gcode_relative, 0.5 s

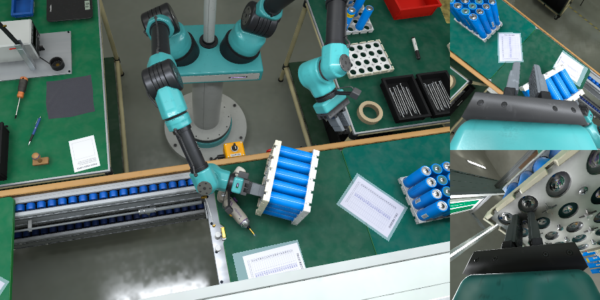R 777 113 988, 35 94 0, -41 15 -90, 14. L 653 353 1216, 68 48 -55, 58 -82 1, 20. Camera 1180 -141 2257, -41 10 -91, 10 99 7

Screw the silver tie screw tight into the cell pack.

T1 G91 G1 X0.0 Y0.0 Z0.0 A-27.0 B-51.0 C12.9 S13.6
